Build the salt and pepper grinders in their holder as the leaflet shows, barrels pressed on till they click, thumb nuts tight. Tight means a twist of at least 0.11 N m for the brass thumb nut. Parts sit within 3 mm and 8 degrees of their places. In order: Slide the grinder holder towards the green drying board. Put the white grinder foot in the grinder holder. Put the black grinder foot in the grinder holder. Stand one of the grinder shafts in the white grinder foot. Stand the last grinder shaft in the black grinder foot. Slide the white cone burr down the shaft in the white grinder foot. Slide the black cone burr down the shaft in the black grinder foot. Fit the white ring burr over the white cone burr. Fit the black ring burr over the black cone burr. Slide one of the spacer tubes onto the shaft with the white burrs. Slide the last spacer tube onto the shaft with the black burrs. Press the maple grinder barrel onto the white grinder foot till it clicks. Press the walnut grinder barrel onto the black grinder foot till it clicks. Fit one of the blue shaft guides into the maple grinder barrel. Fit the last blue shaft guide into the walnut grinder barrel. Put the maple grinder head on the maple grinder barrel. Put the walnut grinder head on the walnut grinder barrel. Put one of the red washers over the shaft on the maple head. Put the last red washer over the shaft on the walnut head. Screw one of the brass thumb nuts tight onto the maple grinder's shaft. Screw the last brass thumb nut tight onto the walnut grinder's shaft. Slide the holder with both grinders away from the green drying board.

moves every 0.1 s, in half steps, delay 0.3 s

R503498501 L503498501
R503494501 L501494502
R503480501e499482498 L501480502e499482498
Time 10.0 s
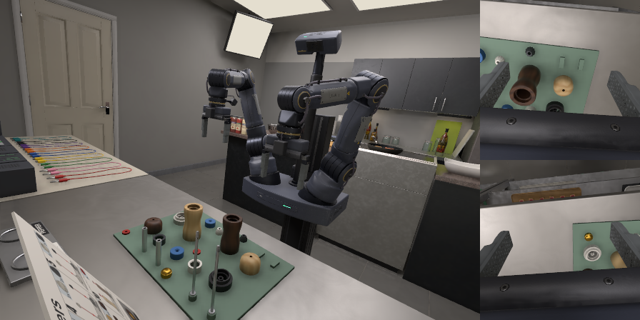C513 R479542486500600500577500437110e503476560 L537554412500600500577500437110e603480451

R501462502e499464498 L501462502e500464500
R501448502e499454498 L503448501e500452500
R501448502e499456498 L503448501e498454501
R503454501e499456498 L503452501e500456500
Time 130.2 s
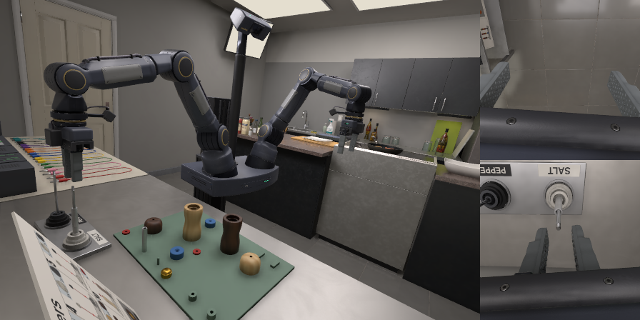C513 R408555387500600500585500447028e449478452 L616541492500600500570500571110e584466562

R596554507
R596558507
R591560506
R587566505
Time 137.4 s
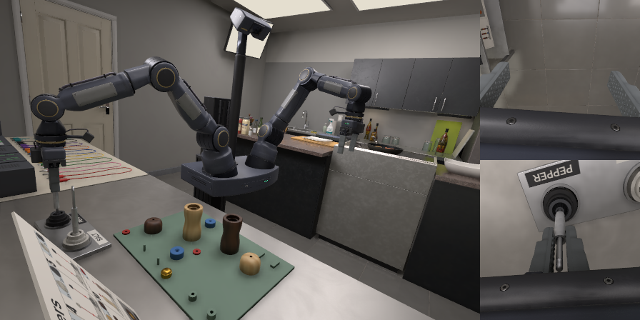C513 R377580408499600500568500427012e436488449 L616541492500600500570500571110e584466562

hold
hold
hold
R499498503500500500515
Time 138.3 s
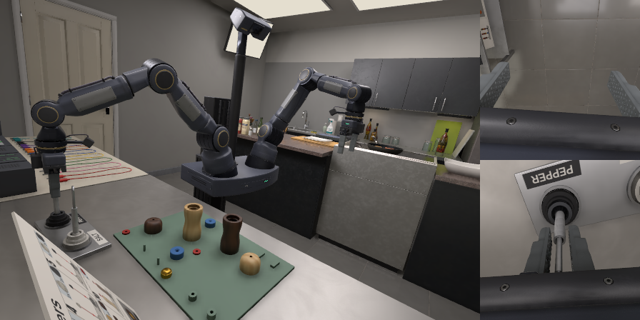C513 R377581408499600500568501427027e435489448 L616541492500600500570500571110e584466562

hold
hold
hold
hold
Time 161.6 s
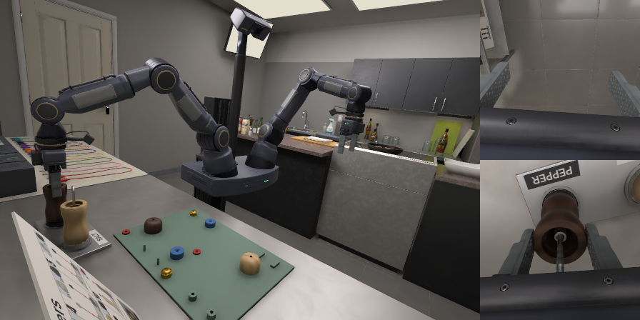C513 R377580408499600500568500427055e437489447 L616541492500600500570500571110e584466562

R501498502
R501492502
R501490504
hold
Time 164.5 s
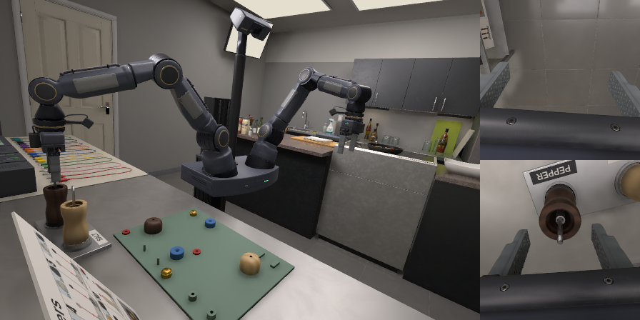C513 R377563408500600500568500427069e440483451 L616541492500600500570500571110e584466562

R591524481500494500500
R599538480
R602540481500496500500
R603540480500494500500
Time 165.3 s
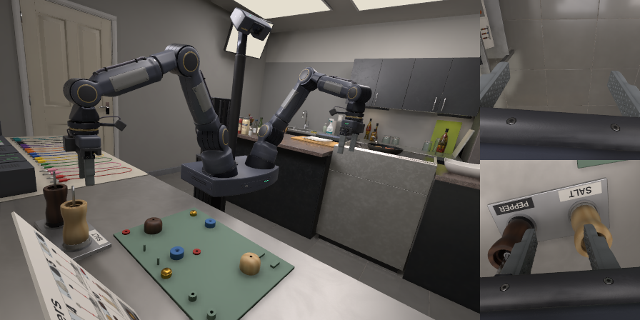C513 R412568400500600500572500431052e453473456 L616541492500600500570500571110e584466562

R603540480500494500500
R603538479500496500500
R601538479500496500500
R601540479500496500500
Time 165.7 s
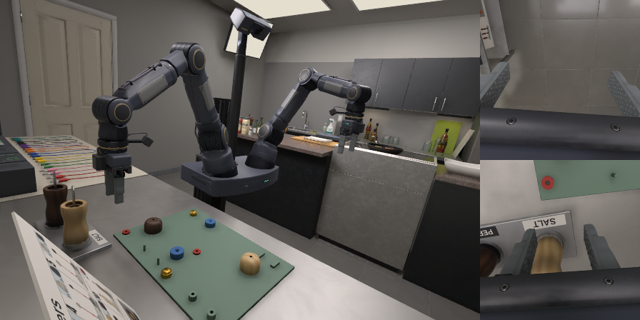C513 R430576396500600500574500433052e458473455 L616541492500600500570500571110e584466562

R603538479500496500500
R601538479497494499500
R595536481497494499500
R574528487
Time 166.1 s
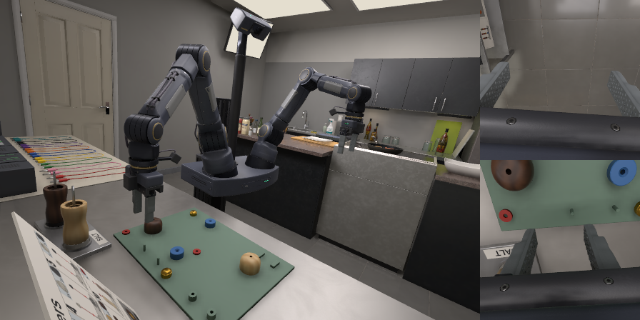C513 R451584392500600500576501435052e464475449 L616541492500600500570500571110e584466562

R552518490500498500500
R525508498
hold
R499498503
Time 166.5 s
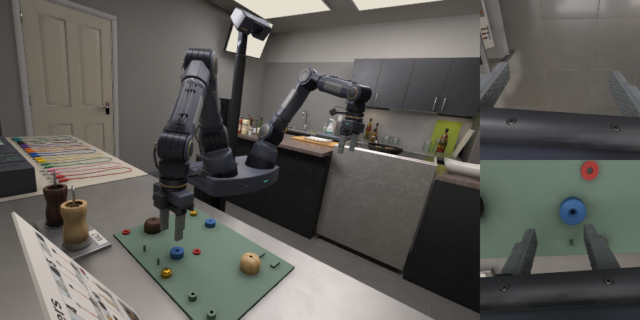C513 R470592388500600500578500438052e470479444 L616541492500600500570500571110e584466562

hold
hold
hold
R499508503
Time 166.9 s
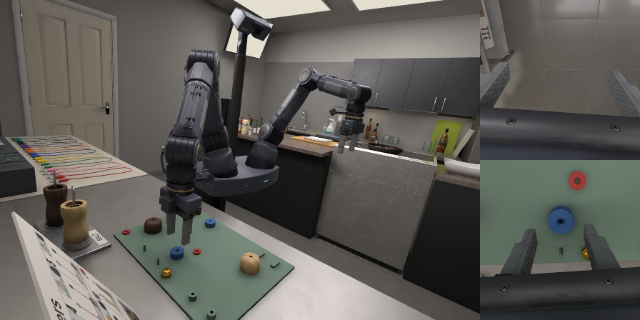C513 R471592387500600500578500438052e471479444 L616541492500600500570500571110e584466562

R500522500
R500536500
R500544500
R501536502
R501524502
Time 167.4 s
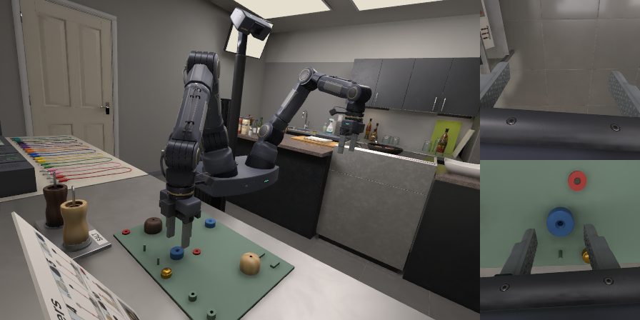C513 R471597387500600500578500438052e471481441 L616541492500600500570500571110e584466562

hold
R499502503
hold
R499498503500500500476
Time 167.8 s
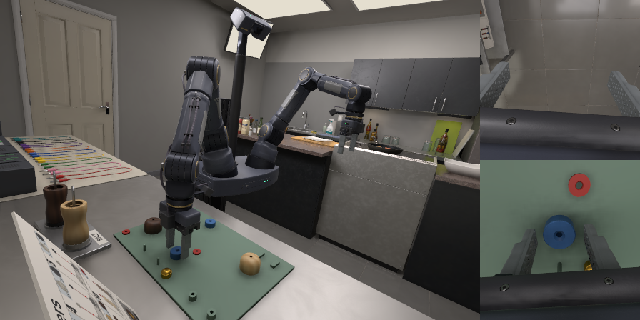C513 R471603387500600500578500438052e472484438 L616541492500600500570500571110e584466562

hold
R501498502
hold
hold
hold
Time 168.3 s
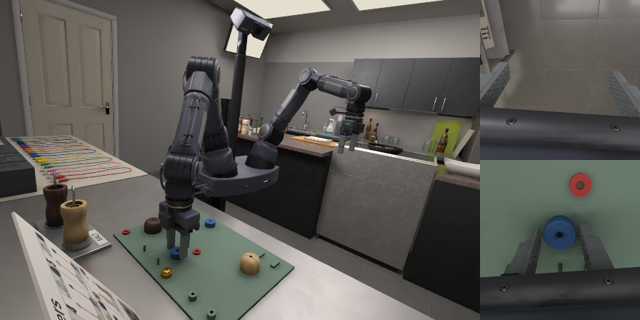C513 R471603387500600500578500438035e472484438 L616541492500600500570500571110e584466562

hold
R499498503500500500490
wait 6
R497482503
R488462502
R460444501500498500500
R430436501500496500500
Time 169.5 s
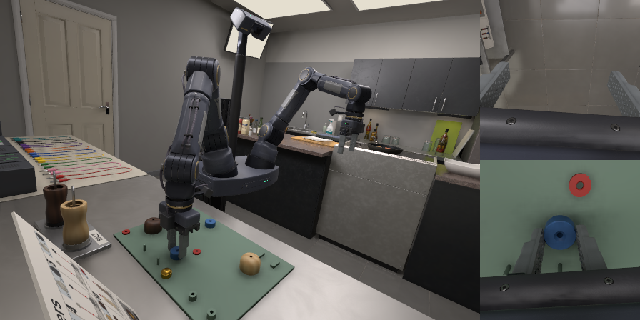C513 R471601387500600500578500438035e472484439 L616541492500600500570500571110e584466562

R416432502500496500500
R411428502500496500500
R411428502500496500500
R411430502500496500500
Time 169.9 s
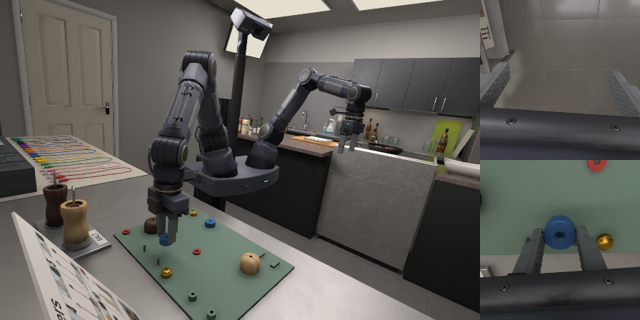C513 R459589387500600500580500439035e466478445 L616541492500600500570500571110e584466562

R411430502500496500500
R409428500
R411428502500496500500
R410426502
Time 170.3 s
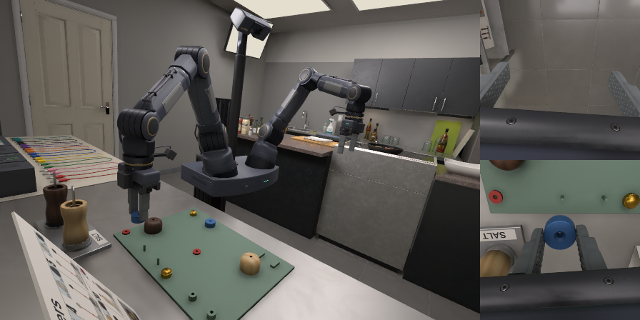C513 R439573386500600500582500442035e460475451 L616541492500600500570500571110e584466562

R410428502498496501500
R413432501
R413432501500496500500
R418434501
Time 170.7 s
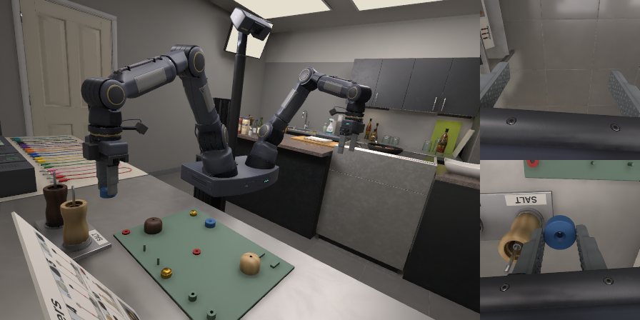C513 R420559386500600499583499444035e455475452 L616541492500600500570500571110e584466562

R436446504501496502500
R455462503
R478480504
R492494503
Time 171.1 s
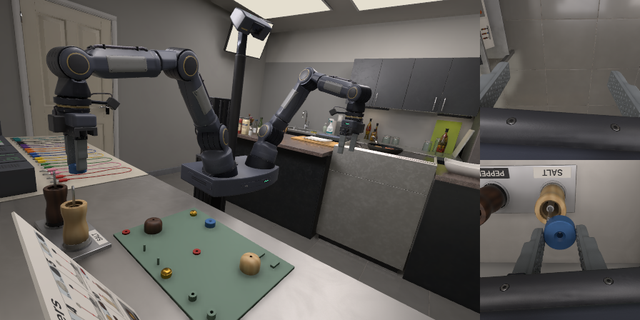C513 R405547386500600500584500446035e450479450 L616541492500600500570500571110e584466562

hold
hold
R506516506
R512536509499500498500
R510556509
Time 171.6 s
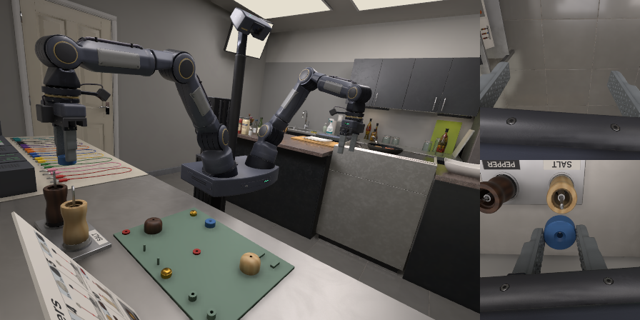C513 R403545386500600500584500446035e449480449 L616541492500600500570500571110e584466562

R504564505
R501554504
R499536504
R499528504
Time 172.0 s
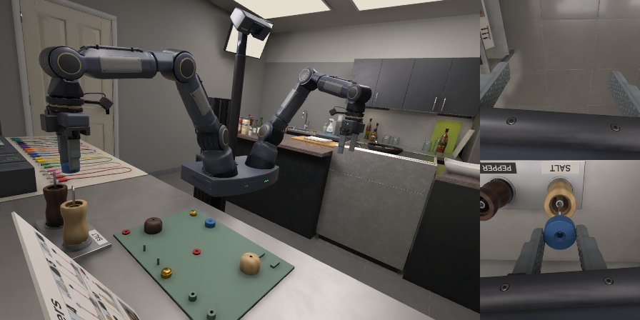C513 R404556387500600500584500446035e449480449 L616541492500600500570500571110e584466562

R501536502
R501552502
R501560502
R499550504
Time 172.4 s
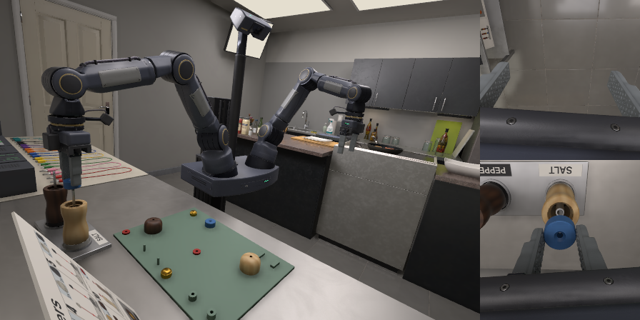C513 R405564387500600500584500446035e449482447 L616541492500600500570500571110e584466562

R501530502
R501510502
hold
hold
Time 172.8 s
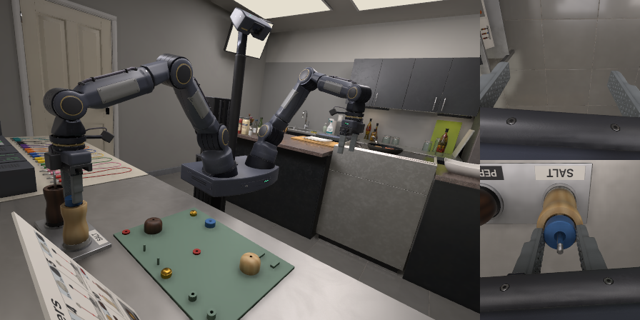C513 R405574387500600500584500446035e448485444 L616541492500600500570500571110e584466562

R499498503500500500514
hold
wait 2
R501498504
hold
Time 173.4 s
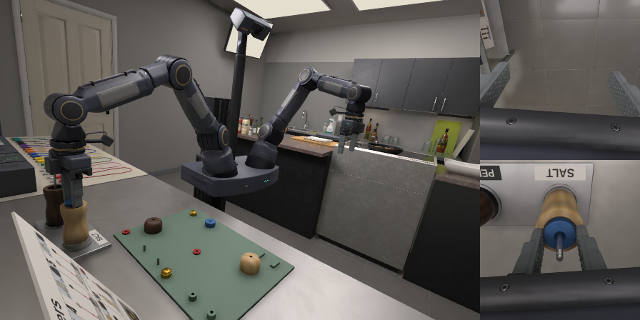C513 R404575387500600500584500446040e448485444 L616541492500600500570500571110e584466562

hold
hold
R499480503
R499458503
R501436502
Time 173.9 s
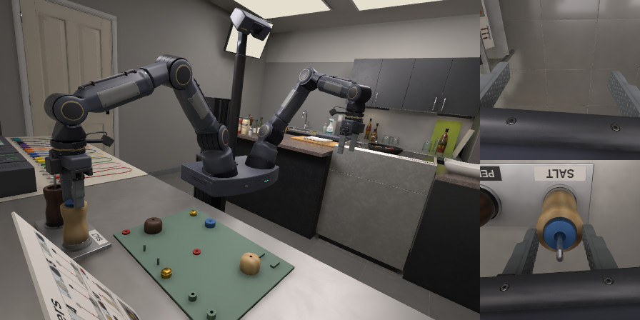C513 R405575387500600500584500446049e448485444 L616541492500600500570500571110e584466562

R501426504498500501503
R509426507
R522440515
R550478527
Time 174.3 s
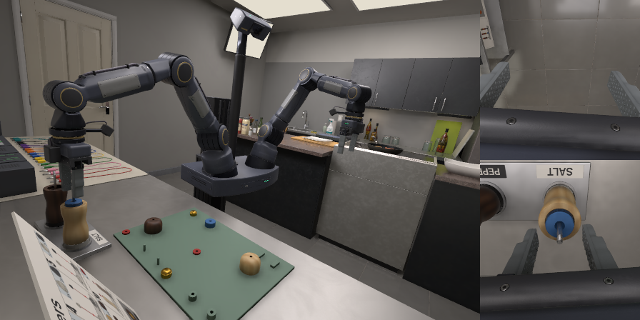C513 R405564387500600500584500447049e449482447 L616541492500600500570500571110e584466562

R574516542
R589538549
R595540551
R595540551
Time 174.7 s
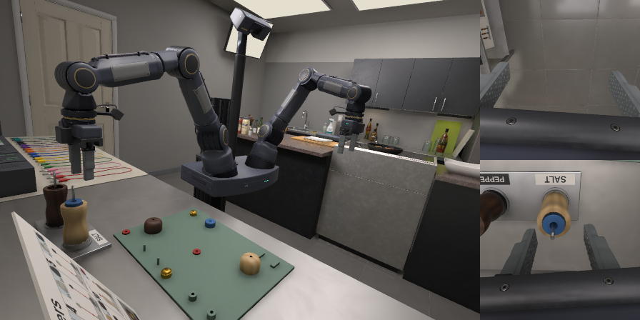C513 R416560393500600499584500446052e453474455 L616541492500600500570500571110e584466562

R595540551
R595540551
R594540550
R594540550
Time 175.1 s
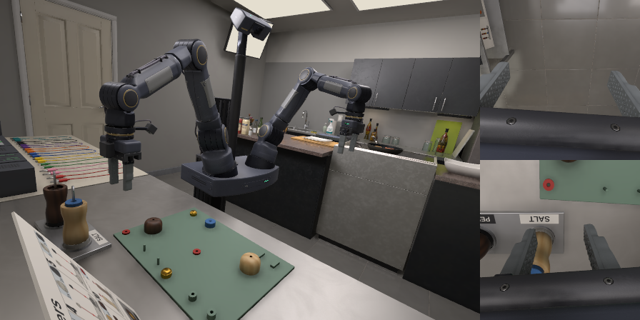C513 R433568402500600499584500446052e457467465 L616541492500600500570500571110e584466562

R595542551
R592540550
R595540551
R592540550
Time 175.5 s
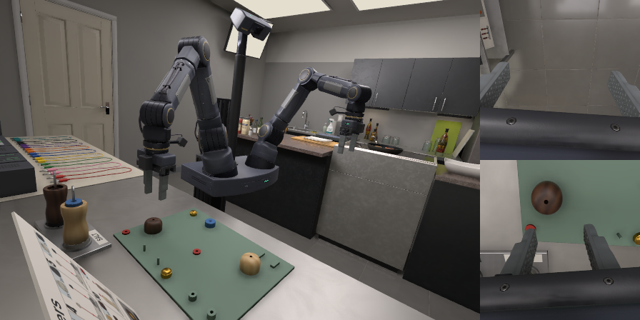C513 R453576412500600499584500446052e458465470 L616541492500600500570500571110e584466562

R594542550
R593540548
R586536546
R569530539e518508472
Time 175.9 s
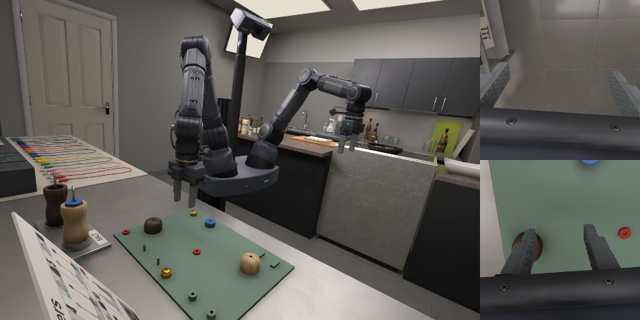C513 R472585422500600499584500446052e460465469 L616541492500600500570500571110e584466562

R546520528
R522510515
hold
hold
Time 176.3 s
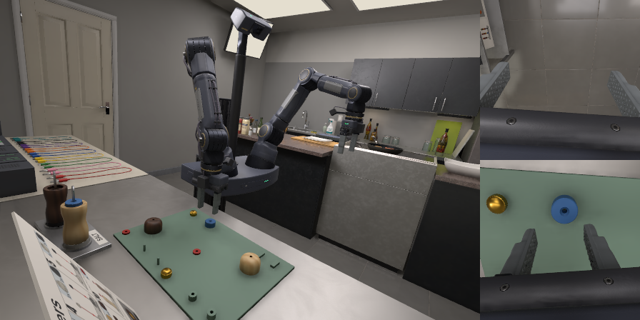C513 R487592430500600499584500446052e464466464 L616541492500600500570500571110e584466562

hold
hold
hold
R497500499
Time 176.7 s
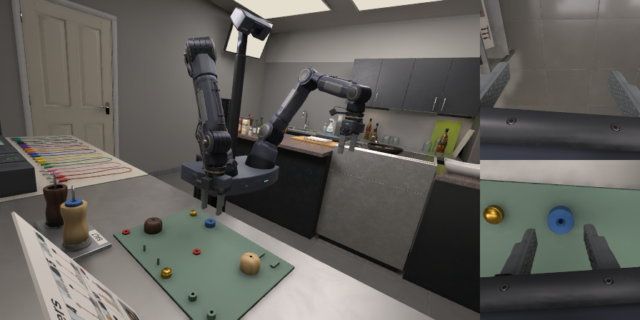C513 R488592430500600499584500446052e464466464 L616541492500600500570500571110e584466562

hold
hold
R501498502
hold
R501500502
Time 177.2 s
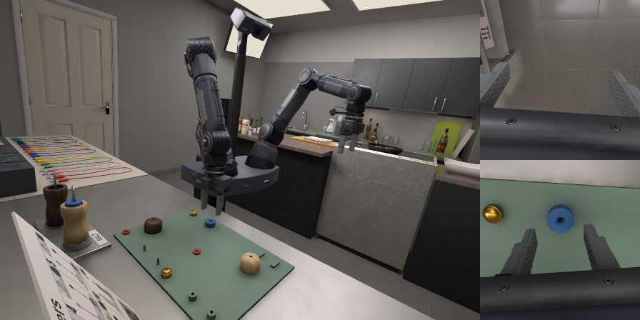C513 R488592430500600499584500446052e465466463 L616541492500600500570500571110e584466562

R499510503
R499522504
R501536504503500501500
R501542502
R500536500
R499524503
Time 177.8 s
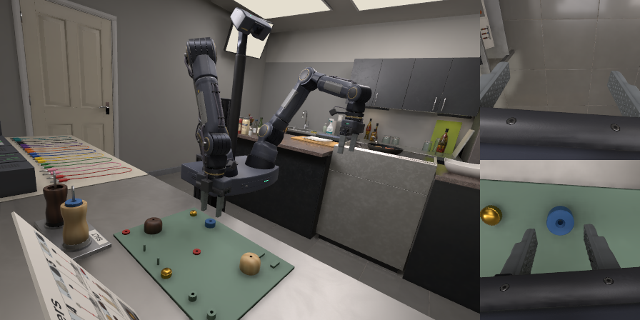C513 R488597430500600500584500446052e467468459 L616541492500600500570500571110e584466562

R499510503
hold
hold
R501498502500500500476
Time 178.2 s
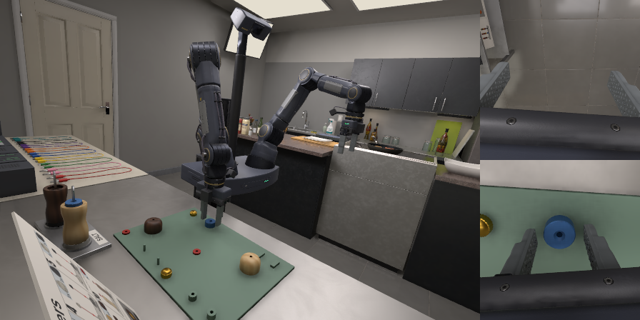C513 R488603430500600501584501447052e470471454 L616541492500600500570500571110e584466562

hold
hold
hold
hold
hold
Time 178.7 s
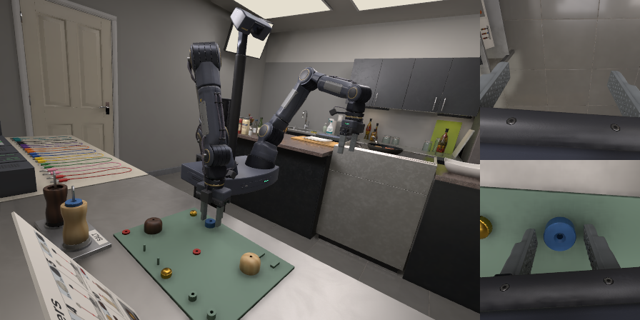C513 R488603430500600501584501447041e470471453 L616541492500600500570500571110e584466562

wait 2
R494482500498502501490
R482466498
R451454494500504500500
R419452488500504500500
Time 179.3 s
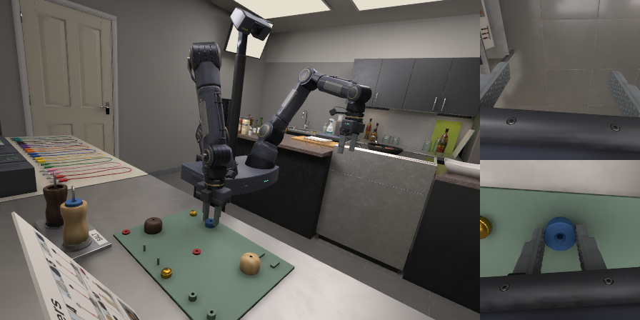C513 R488602430499600500584501446034e470471455 L616541492500600500570500571110e584466562

R400450482500506500500
R398452483500506500500
R398450483500508500500
R397450484500508500500
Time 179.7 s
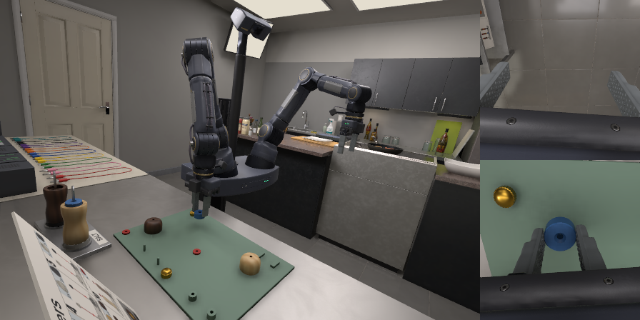C513 R473592427500600500583500444034e461466465 L616541492500600500570500571110e584466562

R396450482500506500500
R396448482500506500500
R398450483501506502500
R397450484501506502500
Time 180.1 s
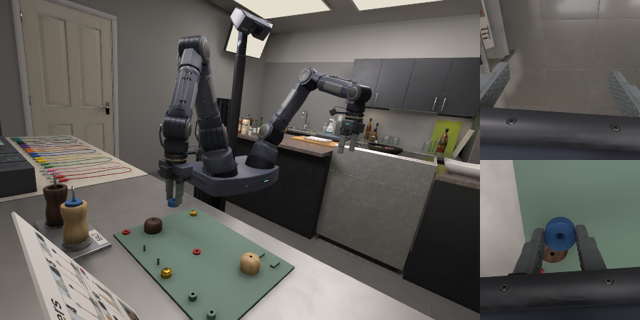C513 R450580422500600500579500439034e457464474 L616541492500600500570500571110e584466562

R394450482500506500500
R397450484498506501500
R396448482498506501500
R397448484501508502500
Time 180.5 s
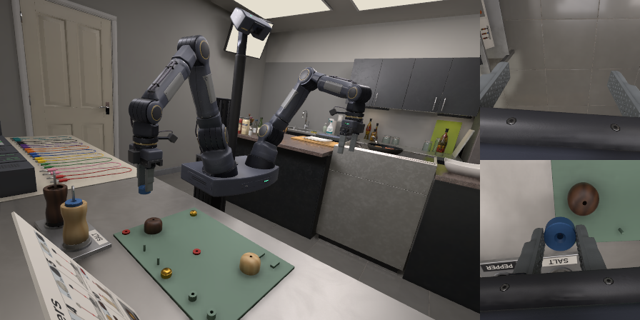C513 R431572419500600501577500436034e456464474 L616541492500600500570500571110e584466562

R397450484501508502500
R397450484500506500500
R398450483498506501500
R399450485498508501500
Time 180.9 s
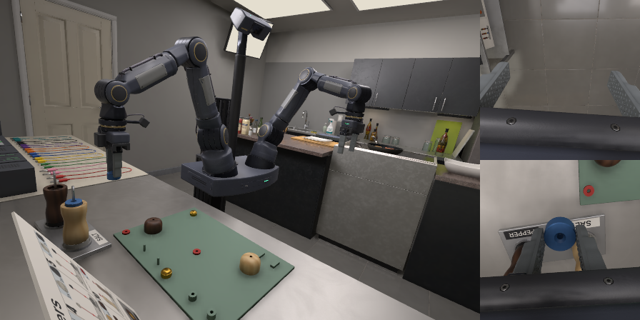C513 R410561415500600500573500432034e454466468 L616541492500600500570500571110e584466562

R401452484498508501500
R402452486500506500500
R424464489500504500500
R449474493
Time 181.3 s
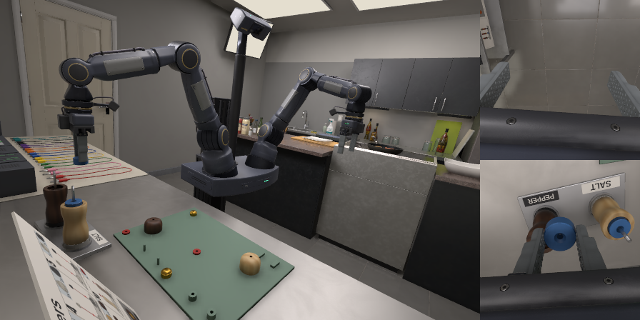C513 R386550410500600500570500428034e448474458 L616541492500600500570500571110e584466562

R474486499
hold
hold
hold
